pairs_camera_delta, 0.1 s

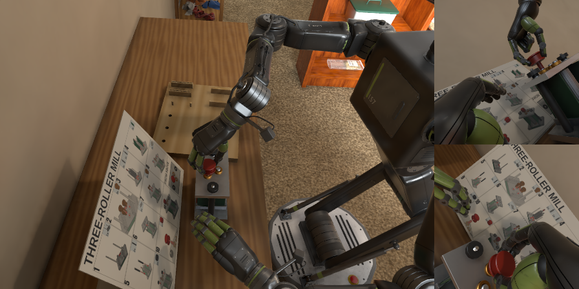R -24 54 826, -12 65 75, -87 30 -39, 25, tips 15 27 124, 25 66 125, 6 67 126, -10 43 56, -22 41 51. L -8 222 785, -57 -7 82, 44 82 37, 96, tips 15 12 123, 21 -106 124, 4 -106 125, -13 -107 122, -28 -104 102. Base. Camera 839, 5 -67 -74

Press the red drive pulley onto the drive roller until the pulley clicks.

R: position x=-1 y=+6 z=+5 rotation rx=+0.0 ry=+0.0 rz=+0.0 grip=-15 thumb thumb_x=+3 thumb_y=+23 thumb_z=-7 index index_x=-3 index_y=-14 index_z=-4 middle middle_x=+0 middle_y=-13 middle_z=-6 ring ring_x=+0 ring_y=+0 ring_z=+0 little little_x=+0 little_y=+0 little_z=+0 | L: position x=+0 y=+0 z=+0 thumb thumb_x=+0 thumb_y=+0 thumb_z=+0 index index_x=+0 index_y=+0 index_z=+0 middle middle_x=+0 middle_y=+0 middle_z=+0 | base forward=+0 left=+0 turn_left=+0.0
